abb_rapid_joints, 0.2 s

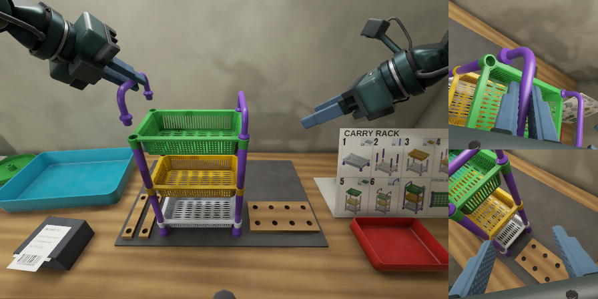R joints 75 61 -43 115 -85 77 4, 470 -187 1180, 47 56 -69, 77 -64 0, 66. L joints 81 51 -41 109 -98 83 66, 516 183 1234, 62 -46 -63, -1 -81 59, 12. Torso joints 408. Base. Head 0 36. Camera 117 0 1352, 81 0 -59, 0 -100 0
T_ROB_R: MoveAbsJ [74.8,60.7,-42.9,115.4,-84.7,77.0,3.7], vmax, fine, tool0;
T_ROB_R: g_MoveTo 66.3;
T_ROB_L: MoveAbsJ [80.5,50.7,-40.6,109.1,-98.0,83.4,66.0], vmax, fine, tool0;
T_ROB_L: g_MoveTo 11.6;
Set_torso [408.2];
Set_base [0.0,0.0,0.0];
Set_head [0.0,36.2];

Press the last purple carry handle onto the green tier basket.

T_ROB_L: MoveAbsJ [79.9,50.9,-40.6,109.5,-98.3,82.8,66.3], vmax, fine, tool0;
T_ROB_L: g_MoveTo 0.0;
Set_base [-0.1,-0.1,0.0];
Set_head [0.1,36.2];
